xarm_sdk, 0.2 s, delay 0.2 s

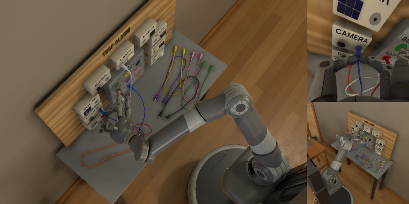R 706 359 159, 93 -1 -37, 11 -94 32, 1, tips 0 -13 158, 30 120 161, 0 11 160, -30 124 158. Base. Camera 235 574 1490, 26 -28 -92, -70 -71 3
arm.set_servo_cartesian([706.2, 358.7, 159.1, 138.8, -60.7, 44.3])
arm.set_gripper_position(6)
arm.move_thumb(0.0, -12.9, 157.5)
arm.move_index(30.3, 120.1, 161.1)
arm.move_middle(0.0, 11.5, 160.0)
arm.move_ring(-30.3, 124.0, 157.7)
base.move(0.0, 0.0, 0.0)

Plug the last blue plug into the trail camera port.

arm.set_servo_cartesian([723.4, 358.8, 160.0, 138.6, -60.7, 44.3])
arm.set_gripper_position(0)
arm.move_thumb(0.0, 0.4, 148.9)
arm.move_index(30.3, 108.9, 169.2)
arm.move_middle(0.0, -14.4, 144.3)
arm.move_ring(-30.3, 110.5, 168.4)
base.move(-0.1, 0.0, 0.0)
